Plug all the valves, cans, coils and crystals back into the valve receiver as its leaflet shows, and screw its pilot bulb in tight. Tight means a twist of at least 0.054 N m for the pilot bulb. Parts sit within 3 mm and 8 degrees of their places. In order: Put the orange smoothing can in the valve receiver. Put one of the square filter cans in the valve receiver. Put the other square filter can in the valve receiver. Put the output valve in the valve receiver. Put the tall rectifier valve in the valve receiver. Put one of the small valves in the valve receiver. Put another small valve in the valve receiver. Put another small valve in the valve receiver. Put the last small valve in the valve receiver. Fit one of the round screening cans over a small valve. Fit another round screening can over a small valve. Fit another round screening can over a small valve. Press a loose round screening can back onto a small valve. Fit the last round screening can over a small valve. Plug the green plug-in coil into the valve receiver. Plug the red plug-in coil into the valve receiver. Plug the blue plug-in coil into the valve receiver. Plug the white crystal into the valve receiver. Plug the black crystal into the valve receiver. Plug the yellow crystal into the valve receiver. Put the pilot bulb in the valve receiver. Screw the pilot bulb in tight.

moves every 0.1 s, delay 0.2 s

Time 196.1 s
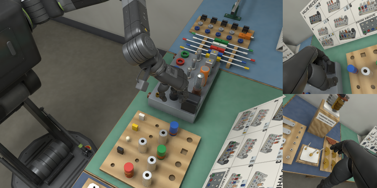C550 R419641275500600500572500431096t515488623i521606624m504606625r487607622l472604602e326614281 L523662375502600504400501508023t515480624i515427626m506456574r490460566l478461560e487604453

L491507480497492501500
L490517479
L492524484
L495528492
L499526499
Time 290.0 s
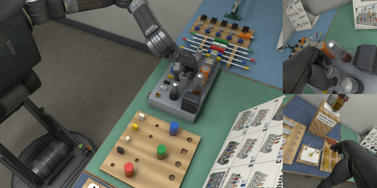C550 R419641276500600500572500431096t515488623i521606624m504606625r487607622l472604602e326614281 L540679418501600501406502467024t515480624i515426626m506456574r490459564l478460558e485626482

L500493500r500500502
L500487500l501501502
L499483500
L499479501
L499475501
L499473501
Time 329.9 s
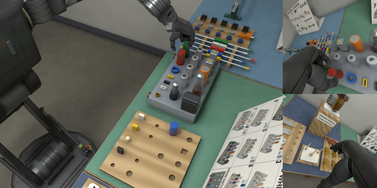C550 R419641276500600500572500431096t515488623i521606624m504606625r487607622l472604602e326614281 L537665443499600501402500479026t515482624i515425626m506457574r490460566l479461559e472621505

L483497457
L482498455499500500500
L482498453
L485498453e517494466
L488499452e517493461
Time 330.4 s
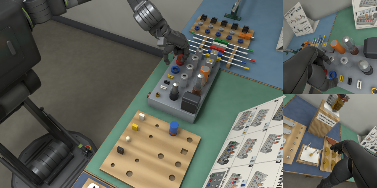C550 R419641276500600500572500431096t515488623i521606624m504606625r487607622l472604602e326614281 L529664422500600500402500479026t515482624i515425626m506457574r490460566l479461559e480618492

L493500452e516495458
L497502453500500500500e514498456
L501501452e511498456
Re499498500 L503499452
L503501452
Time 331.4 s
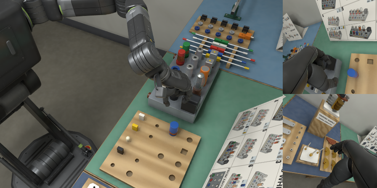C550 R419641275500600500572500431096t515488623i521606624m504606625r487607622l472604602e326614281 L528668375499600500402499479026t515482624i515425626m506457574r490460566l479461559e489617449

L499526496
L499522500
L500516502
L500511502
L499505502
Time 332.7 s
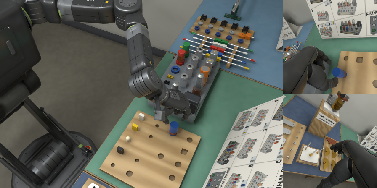C550 R419641275500600500572500431096t515488623i521606624m504606625r487607622l472604602e326614281 L528681372500600500402500479026t515482624i515425626m506457574r490460566l479461559e489624445

L500499501
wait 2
Re502505499 L500503501
L501507501
L501512501
L500513500
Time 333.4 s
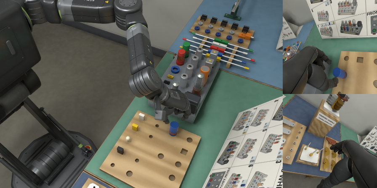C550 R419641275500600500572500431096t515488623i521606624m504606625r487607622l472604602e326615281 L528682372500600500402500479026t515482624i515425626m506457574r490460566l479461559e489626445

L499516500
L499515500
L500512500
L500509501
L500505501
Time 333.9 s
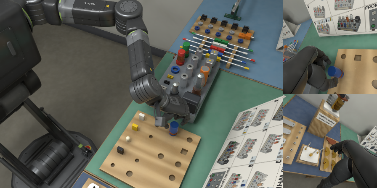C550 R419641275500600500572500431096t515488623i521606624m504606625r487607622l472604602e326615281 L528689372500600500402500479026t515482624i515425626m506457574r490460566l479461559e489629444

hold
hold
hold
L499499502t500496501i500506500
hold
Lt500495500i500506500
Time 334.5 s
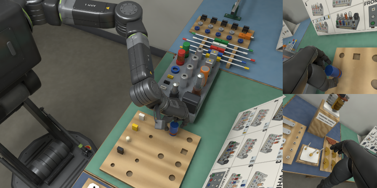C550 R419641275500600500572500431096t515488623i521606624m504606625r487607622l472604602e326615281 L528691371500600500402500479025t515481624i515426626m506457574r490460566l479461559e489630444

Lt500494500i500507500
Lt500494500i500506500
Lt500495500i500507500
Lt500496499i501506499
Lt501488496i502514495m500500498r500499498l500499498
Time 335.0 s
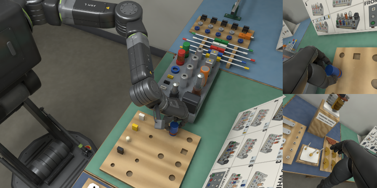C550 R419641275500600500572500431096t515488623i521606624m504606625r487607622l472604602e326615281 L528691372500600500402500479015t515475625i515434626m506457574r490460566l479461559e489630444

Lt502479493i504521492m500500497r500500497l501500497
Lt502476492i503522491m500500497
Lm500500497r500500497l501499497
Li503522492m500500497r500500497l501500498
Lm500500497l500500498
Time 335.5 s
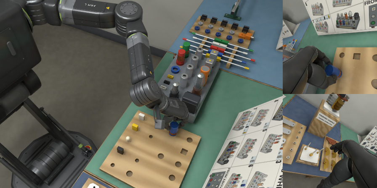C550 R419641275500600500572500431096t515488623i521606624m504606625r487607622l472604602e326615281 L528691372500600500402500479013t515474624i515436625m506457571r490460563l479461556e489630444

Lm500500497r500500497l500500498
hold
L500497502m500500497r500499497l500499498
L500495502
L500491502t503477493m500500497r500499498l500499498
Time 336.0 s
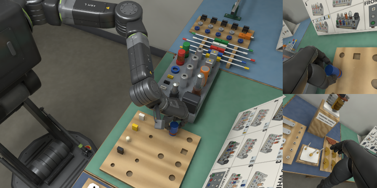C550 R419641275500600500572500431096t515488623i521606624m504606625r487607622l472604602e326615281 L528691372500600500402500479013t515474624i516436625m506457567r490460559l479460553e489630444

L500488501
L500484501
L500481501m500499499r500499499l500499499
L500478502
L499475503
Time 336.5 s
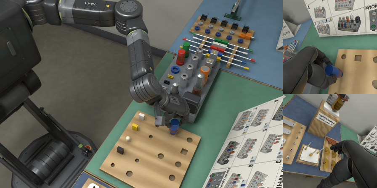C550 R419641275500600500572500431096t515488623i521606624m504606625r487607622l472604602e326615281 L528685372500600500402500479013t515474624i516436625m506456564r490459557l478459551e489628444

L496472508m500499499r500499499
L493472512e501484513
L490474520
L485479527
L481484535
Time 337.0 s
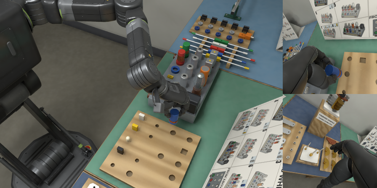C550 R419641275500600500572500431096t515488623i521606624m504606625r487607622l472604602e326615281 L526673376500600500402500479013t515474624i516436625m506455562r490458556l478458551e490621449

L478487539
L481490543
L488494546e493496545
L496496548
L503496549t504477493
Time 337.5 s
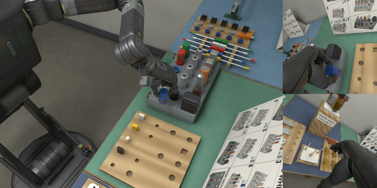C550 R419641276500600500572500431096t515488623i521606624m504606625r487607622l472604602e326615281 L518667394500600500402500479013t515474624i516436625m506455562r490458556l478458551e488619469

L510497548
L517498547
L520500544
L521499542
L519498540
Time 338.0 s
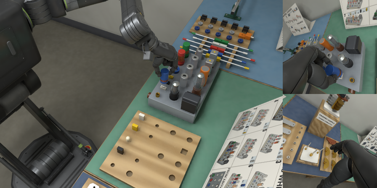C550 R419641276500600500572500431096t515488623i521606624m504606625r487607622l472604602e326615281 L523667417500600500402500479014t516474624i516436625m506455562r490458556l478458551e481620489

L517498537
L515499533
L514500530
L512502526
L510505522
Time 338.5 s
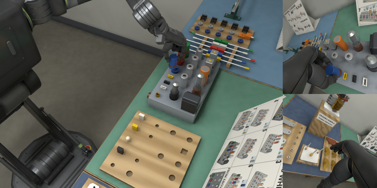C550 R419641276500600500572500431096t515488623i521606624m504606625r487607622l472604602e326615281 L531667435500600500402499479014t516474624i516436625m506455562r490458556l478458551e474622502

L508509516
L505513510
L502514504
L500511501
L499507500
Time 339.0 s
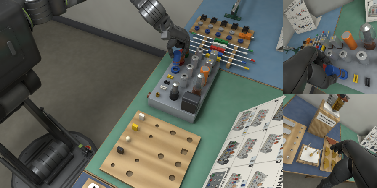C550 R419641276500600500572500431096t515488623i521606624m504606625r487607622l472604602e326615281 L535672442500600500402499479014t516474624i516436625m506455562r490458556l478458551e471623505

hold
hold
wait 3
L500499499
L500499498
hold
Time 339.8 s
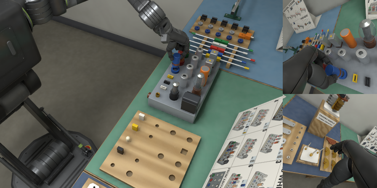C550 R419641276500600500572500431096t515488623i521606624m504606625r487607622l472604602e326615281 L535674442500600500402500479014t516474624i516436625m506455562r490458556l478458551e471624506

L499499499
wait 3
L500500500
L500501499501500499500
L500502499502500499500
L500502500502500499500
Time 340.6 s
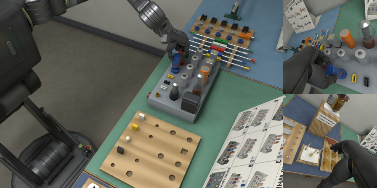C550 R419641276500600500572500431096t515488623i521606624m504606625r487607622l472604602e326615281 L535674441500600500402500479014t516474624i516436625m506455562r490458556l478458551e472624505

L500503500
L500503500
L499503499
L499502500
L500502500
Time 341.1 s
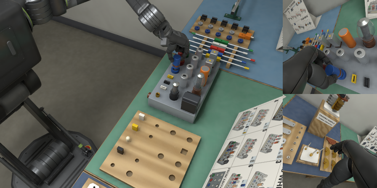C550 R419641276500600500572500431096t515488623i521606624m504606625r487607622l472604602e326615281 L535675441501600502402501479014t516474624i516436625m506455562r490458556l478458551e472624504

L500502500
L500503500
L499503500
L500502501
L500502501
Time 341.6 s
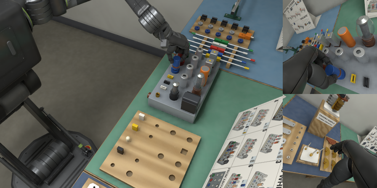C550 R419641276500600500572500431096t515488623i521606624m504606625r487607622l472604602e326615281 L535677441501600502402501479014t516474624i516436625m506455562r490458556l478458551e472625504

L500502500e500497501
L499502500
L499502500
L499503500
L500504500
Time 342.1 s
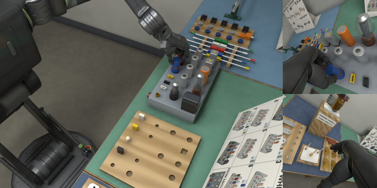C550 R419641276500600500572500431096t515488623i521606624m504606625r487607622l472604602e326615281 L535678441501600502402501479014t516474624i516436625m506455562r490458556l478458551e472624505

L500505500
L500506500
L500507500
L500508500
L501500500500500500500
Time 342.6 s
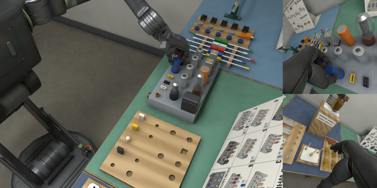C550 R419641276500600500572500431096t515488623i521606624m504606625r487607622l472604602e326615281 L535679441501600501402502479013t516473624i516436625m506455562r490458556l478458551e472624504

L500500500
hold
hold
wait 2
L500500500501501501500
hold
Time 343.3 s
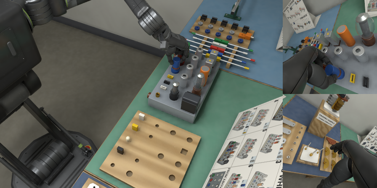C550 R419641276500600500572500431096t515488623i521606624m504606625r487607622l472604602e326615281 L535679441501600501402502479013t516473624i516436625m506455562r490458556l478458551e472624505

L500499500
L500498500
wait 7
Lt502488497i501511497
Lt500499500i500501500
Lt500501500i500499500
Lt500501500i500499500
Lt500502500i500498500
Lt500502500i500498500
L499499500t500507500i500492500m500501504r500500503l500501503
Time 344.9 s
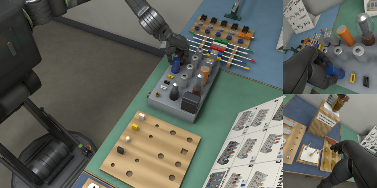C550 R419641276500600500572500431096t515488623i521606624m504606625r487607622l472604602e326615281 L535678441501600502402501480018t516477625i516433626m506455562r490458556l478458551e472624504

Lt499505500m500502507r500501504
Lt499503500i499494500m500501508r500503504l501502506
Lm500501507r500501505l500501504
Lm500500505l500500503
Lr500500504l500500502
hold
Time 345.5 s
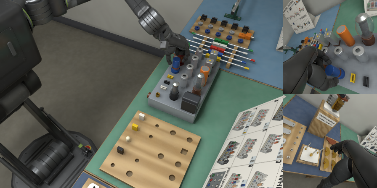C550 R419641276500600500572500431096t515488623i521606624m504606625r487607622l472604602e326615281 L535678441501600502402501479026t516482625i515425626m506457572r490460562l478460556e472624504

Lm500500501r500500502
L500497500r500500502l501501502
L500494500l500500501
L499489500l500500501
L499486499
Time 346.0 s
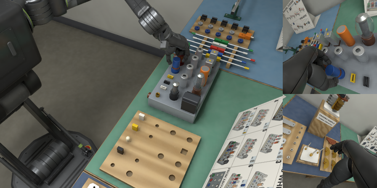C550 R419641276500600500572500431096t515488623i521606624m504606625r487607622l472604602e326615281 L535677441501600502402501479026t516481625i515425626m506457574r490460566l479461559e472624504

L499483499
L500480500
L500479500
L500481500
L500487500
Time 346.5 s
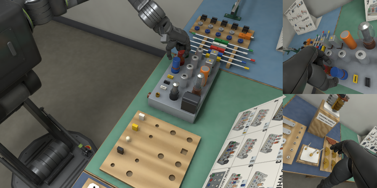C550 R419641276500600500572500431096t515488623i521606624m504606625r487607622l472604602e326615281 L535669441501600502402501479026t516481625i515425626m506457574r490460566l478460559e472623505

hold
hold
hold
L496499495499502500500t500497500i500505500
L491498489497504500500i500504499
L487498484496506500500t500490498i501511498m500500499r500500498l501500499
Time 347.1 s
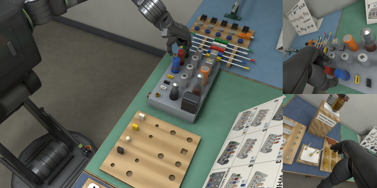C550 R419641276500600500572500431096t515488623i521606624m504606625r487607622l472604602e326615281 L535666441501600502402501480026t516481625i515425626m506457574r490460566l478460559e472622504

L485497481495508500500t500497500i500502500m500499500r499500500l500501500
L483497477494510500500t500493499i501507499m500500499r500500499
L481497473493512500500t499502501i499497501m500500501r500500501
L478498468493513500500
L476499464492513500500e503498497
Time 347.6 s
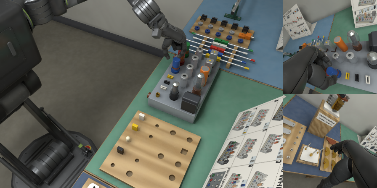C550 R419641276500600500572500431096t515488623i521606624m504606625r487607622l472604602e326615281 L528665432501600494400500492014t516474624i516434625m506457573r490460566l478461559e472623505

L475500463492514501500t500501500e503497496
L476501464492514501500
L477503465492514502500
L478507464492514502500
L477508463492514502500
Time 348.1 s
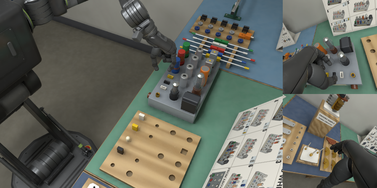C550 R419640276500600500572500431096t515488623i521606624m504606625r487607622l472604602e326615281 L517665414497598482401500515018t515476624i515430626m506457574r490460566l478461559e473622503

L475509462492514502500
L477508466492514503500
L480509471493514503500
L484514476494511502500
L487520479496507501500e506505491
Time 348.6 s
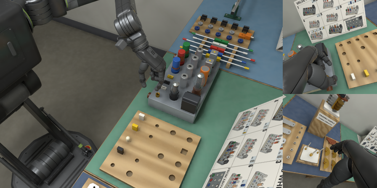C550 R419641276500600500572500431096t515488623i521606624m504606625r487607622l472604602e326615281 L505670396487595471408499538018t515476624i515430626m506457574r490460566l478461559e477625498

L490526485
L493528490499501500500
L497528496
L500525500
L500519501
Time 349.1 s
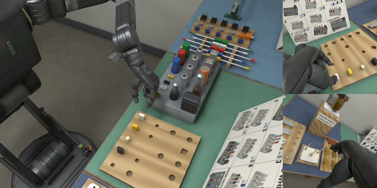C550 R419641276500600500572500431096t515488623i521606624m504606625r487607622l472604602e326615281 L500681388483593468412500547018t515476624i515430626m506457574r490460566l478461559e480629493

L499514501
L500507500
hold
hold
hold
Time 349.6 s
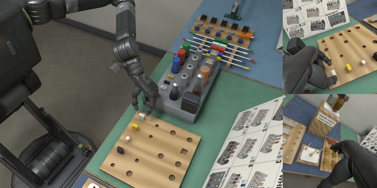C550 R419641276500600500572500431096t515488623i521606624m504606625r487607622l472604602e326615281 L500689388483593468412500547018t515476624i515430626m506457574r490460566l478461559e480632493

hold
hold
L500499501
hold
L500499501
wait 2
L500503500
L499508500
L499513500
L499514500
L499514500
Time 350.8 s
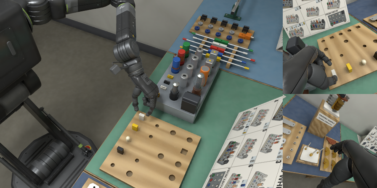C550 R419641276500600500572500431096t515488623i521606624m504606625r487607622l472604602e326615281 L500691388484593468411500546018t515476624i515430626m506457574r490460566l478461559e480633492

L499511500
L499507500
hold
hold
hold
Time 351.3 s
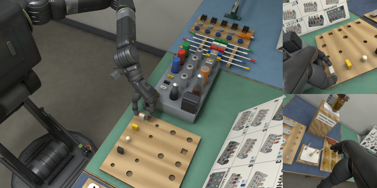C550 R419641276500600500572500431096t515488623i521606624m504606625r487607622l472604602e326615281 L500696388483593468411500546018t515476624i515430626m506457574r490460566l478461559e480635492

Lt500495500i500506500
hold
Lt500495500i500507500
Lt500496500i501507500
Lt500496500i501507500
Lt500498499i501505498
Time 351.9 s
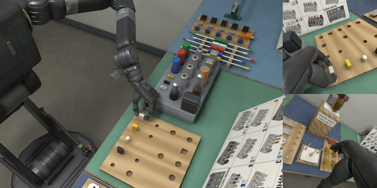C550 R419641276500600500572500431096t515488623i521606624m504606625r487607622l472604602e326615281 L500696388484593468411500546009t515471624i515437626m506457574r490460566l478461559e480635492

Lt501490497i502511496m500500498r500500498l501499499
Lt502482494i503517493m500500497r500500497l501499497
Lt502479493i503518493
Li502519493m500500497r500500497
Li502519493m500500497r500500497l500500498
